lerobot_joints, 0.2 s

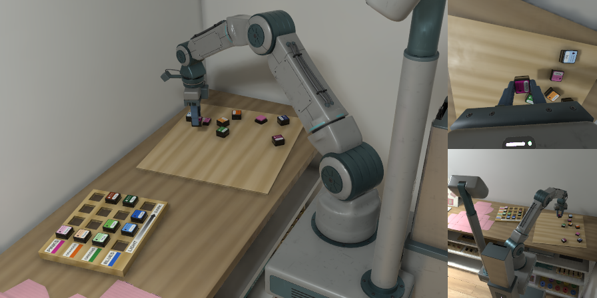R joints 25 44 9 76 -7 60 -40, 637 -211 83, 1 0 -100, 42 -91 1, 32. Torso joints 505. Base. Camera -220 945 877, 46 -70 -54, -85 -52 -5
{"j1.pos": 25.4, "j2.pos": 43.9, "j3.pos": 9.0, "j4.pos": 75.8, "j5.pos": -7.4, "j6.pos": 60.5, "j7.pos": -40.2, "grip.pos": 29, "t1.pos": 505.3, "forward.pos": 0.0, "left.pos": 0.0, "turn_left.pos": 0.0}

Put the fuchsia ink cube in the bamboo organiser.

{"j1.pos": 18.0, "j2.pos": 41.8, "j3.pos": 6.0, "j4.pos": 78.9, "j5.pos": -4.9, "j6.pos": 59.2, "j7.pos": -22.8, "grip.pos": 18, "t1.pos": 505.3, "forward.pos": 0.0, "left.pos": 0.0, "turn_left.pos": 0.0}
